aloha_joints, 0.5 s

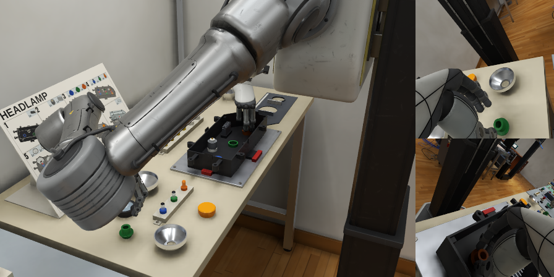R joints 10 71 -45 117 95 -63 -87, 335 -348 44, 0 0 -100, -44 90 0, 15, tips 16 34 134, 26 65 135, 7 65 135, -11 47 61. L joints 28 54 -49 112 93 -86 -91, 416 252 79, 0 0 -100, 78 63 0, 35, tips 14 -25 134, 26 -77 136, 7 -76 135, -11 -44 72. Torso joints 890. Base. Camera -113 905 694, 38 -80 -47, -90 -43 -1
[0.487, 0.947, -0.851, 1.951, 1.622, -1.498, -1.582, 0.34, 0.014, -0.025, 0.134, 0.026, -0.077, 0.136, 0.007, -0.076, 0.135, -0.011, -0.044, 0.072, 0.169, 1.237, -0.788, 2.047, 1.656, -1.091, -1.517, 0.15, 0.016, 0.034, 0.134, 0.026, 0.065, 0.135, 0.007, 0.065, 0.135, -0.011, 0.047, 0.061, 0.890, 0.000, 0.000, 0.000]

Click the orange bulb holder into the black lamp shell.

[0.486, 0.943, -0.853, 1.948, 1.619, -1.496, -1.583, 0.34, 0.014, -0.025, 0.134, 0.026, -0.077, 0.136, 0.007, -0.076, 0.135, -0.011, -0.044, 0.072, 0.169, 1.242, -0.785, 2.054, 1.658, -1.092, -1.514, 0.01, 0.016, 0.035, 0.134, 0.025, 0.064, 0.136, 0.007, 0.065, 0.135, -0.011, 0.044, 0.066, 0.890, 0.000, 0.000, 0.000]
